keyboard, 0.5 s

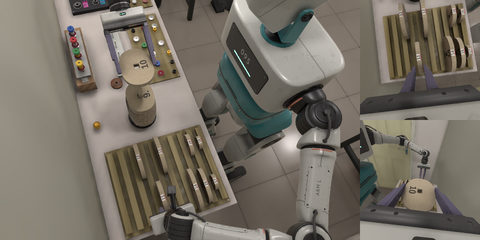R -74 703 480, 30 43 -85, -94 0 -34, 98. L 38 963 83, -9 96 25, 94 0 34, 25. Base. Camera 1057, 8 92 40, 100 -8 0

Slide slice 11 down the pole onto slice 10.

R> d1 f36 s1 x5 L> a4 f40 w11 x13
